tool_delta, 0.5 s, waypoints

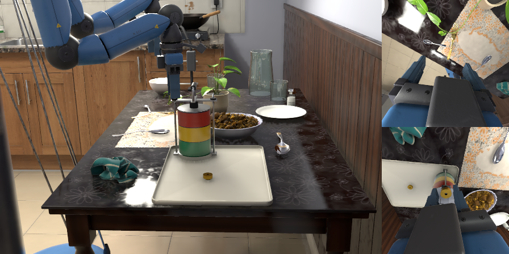R -61 319 1392, 1 100 0, -19 0 98, 38. L -155 264 1922, 0 100 0, 32 0 -95, 94. Base. Camera 525, -1 29 96, 100 3 0

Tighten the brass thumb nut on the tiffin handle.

R500501499500500514478 L500500500 B500500500
